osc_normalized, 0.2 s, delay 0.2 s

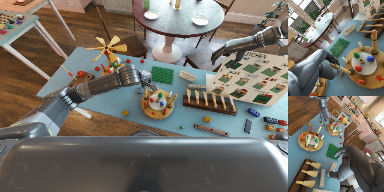R 432 -380 331, 0 0 -100, 42 91 0, 51, tips 15 14 124, 24 79 125, 6 80 125, -10 40 66, -21 39 60. L 389 -12 199, 1 0 -100, -86 51 0, 7, tips 14 -36 124, 24 -58 125, 6 -59 125, -10 -43 56, -22 -42 51. Base. Head 0 62. Camera 57 -2 705, 47 0 -88, 0 -100 0

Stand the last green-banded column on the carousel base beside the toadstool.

[0.000, 0.000, 0.000, 0.000, 0.000, 0.000, -0.07, 0.000, 0.000, 0.000, 0.000, 0.000, 0.000, 0.000, 0.000, 0.000, 0.000, 0.000, 0.000, 0.000, 0.000, 0.000, 0.000, 0.000, -0.019, 0.000, 0.000, 0.000, 1.00, 0.000, 0.000, 0.000, 0.000, 0.000, 0.000, 0.000, 0.000, 0.000, 0.000, 0.000, 0.000, 0.000, 0.000, 0.000, 0.000, 0.000, 0.000, 0.000, 0.000]
